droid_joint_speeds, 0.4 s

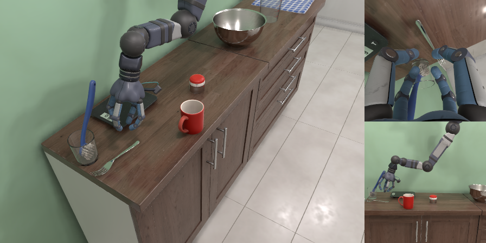R joints 10 25 83 -42 -87 20, 504 -34 101, 33 -3 -94, 92 22 32, 37, tips 0 -27 146, 26 0 146, 0 27 146, -26 0 146. Torso joints 684. Base. Camera 981 545 735, -60 -45 -66, -57 82 -4

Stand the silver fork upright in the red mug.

[-0.02, 0.36, -0.68, -0.29, -0.06, -0.41, 0.75, 0.000, 0.000, 0.000, 0.000, 0.000, 0.000, 0.000, 0.000, 0.000, 0.000, 0.000, 0.000, 0.000, 0.000, 0.000, 0.000]
